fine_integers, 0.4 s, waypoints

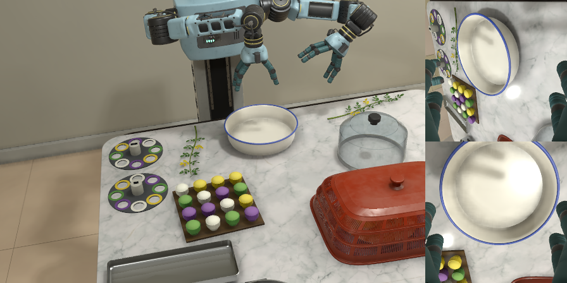R 473 40 968, 0 0 -100, 0 100 0, 112, tips 19 -66 131, 19 66 131, -19 66 131, -19 -66 131. L 431 264 961, 0 -71 -71, -1 71 -71, 112, tips 19 66 131, 19 -66 131, -19 -66 131, -19 66 131. Base. Camera 1951 -304 1786, -82 10 -57, 18 98 -9
47288,3979,96793,2,-31397,42,11170,1857,-6584,13116,1857,6568,13122,-1857,6568,13122,-1857,-6568,13122,43145,26399,96147,75,-28983,12021,11170,1855,6607,13106,1857,-6607,13105,-1857,-6607,13105,-1857,6609,13104,0,0,0

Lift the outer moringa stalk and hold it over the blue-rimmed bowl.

46615,2354,95739,-135,-31386,61,9266,1857,-5384,13116,1857,5368,13122,-1857,5368,13122,-1857,-5368,13122,43078,26387,96165,74,-28981,12018,11170,1855,6607,13106,1857,-6607,13105,-1857,-6607,13105,-1857,6609,13104,-1,0,0
